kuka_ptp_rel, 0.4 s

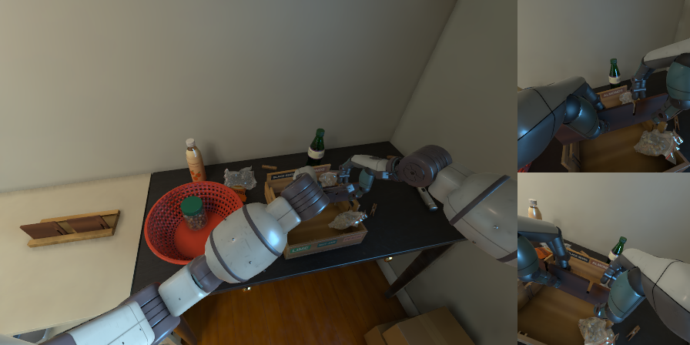R joints 59 50 -57 101 61 -49 25, 716 -159 952, -3 25 -97, 91 40 8, 49, tips 21 22 153, 30 92 154, 6 92 154. L joints 35 13 -42 112 -8 -84 75, 669 -55 944, 27 -33 -90, -91 -41 -13, 0, tips 20 -46 153, 28 -67 154, 6 -67 154. Torso joints 545. Base. Head 12 44. Camera 139 17 1528, 70 15 -69, 21 -98 0

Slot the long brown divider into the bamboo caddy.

R: GRIP(73.9)
R: SET_thumb({thumb_x 0.1, thumb_y -7.2, thumb_z 0.1})
R: SET_index({index_x 0.1, index_y 9.1, index_z 0.0})
R: SET_middle({middle_x 0.0, middle_y 8.9, middle_z 0.1})
L: GRIP(0.0)
